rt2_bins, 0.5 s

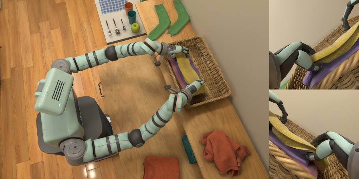R 722 -92 1239, 43 39 -82, 86 11 50, 35, tips 13 15 104, 18 63 106, 3 63 105. L 718 69 1242, 49 -20 -85, -86 5 -51, 34, tips 13 -16 105, 18 -62 105, 3 -63 105. Base. Camera 353 -390 2130, 8 37 -93, 96 -28 -4

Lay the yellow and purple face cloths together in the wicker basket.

0 117 127 134 128 128 128 145 128 128 128 128 128 128 128 128 128 118 127 136 128 128 128 148 128 128 128 128 128 128 128 128 128 128 128 128
